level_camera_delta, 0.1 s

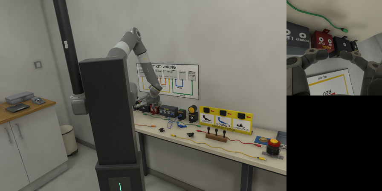R 4 627 1605, -16 74 66, -98 -21 0, 26, tips 0 -26 158, 30 125 157, 0 23 160, -30 125 157. Base. Camera 733, -3 31 95, 99 10 0

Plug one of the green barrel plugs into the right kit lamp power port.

R460524526494485492500t500500500i500500500m500501500r500500500 B500500500
